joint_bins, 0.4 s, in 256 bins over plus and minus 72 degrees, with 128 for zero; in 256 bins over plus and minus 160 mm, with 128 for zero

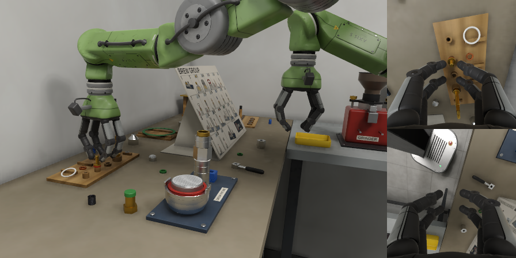R joints -21 -61 75 99 117 151 108, 291 -116 131, 0 0 -100, 86 50 0, 31, tips 18 -23 146, 18 24 147, -18 24 147, -18 -24 147. L joints 1 47 7 35 145 108 -27, 667 205 50, 0 0 -100, 99 14 0, 19, tips 18 18 147, 18 -18 147, -18 -18 147, -18 18 147. Torso joints 792. Base. Camera 63 663 287, 56 -79 -22, -81 -58 3

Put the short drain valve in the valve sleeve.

128 128 128 128 128 128 128 63 128 128 128 128 128 128 128 128 128 128 128 128 128 128 128 128 128 128 128 2 128 120 128 128 137 128 128 128 128 128 128 128 128 128 128 128
